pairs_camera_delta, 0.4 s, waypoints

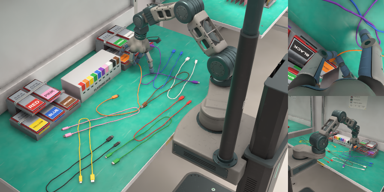R -41 -175 2000, -14 69 71, -57 53 -63, 0, tips 0 -7 157, 98 0 155, 0 11 157, -96 0 156. Base. Camera 1201, 0 -77 -64

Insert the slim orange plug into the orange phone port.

position x=-9 y=-6 z=+4 rotation rx=+0.5 ry=-0.4 rz=+0.4 thumb thumb_x=+0 thumb_y=+24 thumb_z=-17 index index_x=+0 index_y=+0 index_z=+0 middle middle_x=+0 middle_y=-34 middle_z=-26 ring ring_x=-2 ring_y=+0 ring_z=-1 | base forward=+0 left=+0 turn_left=+0.0
